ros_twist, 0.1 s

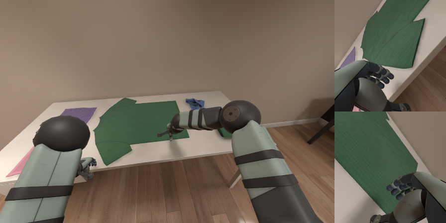R 628 -105 903, 0 0 -100, 100 0 0, 52, tips 13 9 105, 18 73 106, 3 74 105, -10 72 102. L 494 318 863, -1 1 -100, -100 0 1, 52, tips 13 -9 105, 18 -73 106, 3 -74 105, -10 -72 102. Base. Head -9 37. Camera 141 -12 1470, 78 -12 -61, -15 -99 0

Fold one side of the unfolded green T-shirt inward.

right_twist: {linear: {x: 0.096, y: -0.158, z: -0.040}, angular: {x: 0.00, y: 0.00, z: 0.00}}
right_gripper: {position: 0.046}
right_thumb: {thumb_x: 0.005, thumb_y: 0.067, thumb_z: -0.005}
right_index: {index_x: 0.000, index_y: -0.036, index_z: 0.000}
right_middle: {middle_x: 0.000, middle_y: 0.000, middle_z: 0.000}
right_ring: {ring_x: 0.000, ring_y: 0.000, ring_z: 0.000}
left_twist: {linear: {x: 0.104, y: -0.070, z: 0.001}, angular: {x: 0.00, y: 0.00, z: 0.00}}
left_gripper: {position: 0.046}
left_thumb: {thumb_x: 0.005, thumb_y: -0.067, thumb_z: -0.005}
left_index: {index_x: 0.000, index_y: 0.035, index_z: 0.000}
left_middle: {middle_x: 0.000, middle_y: 0.000, middle_z: 0.000}
left_ring: {ring_x: 0.000, ring_y: 0.000, ring_z: 0.000}
cmd_vel: {linear: {x: 0.000, y: 0.000}, angular: {z: 0.00}}
head: {pan: 0.00, tilt: 0.00}
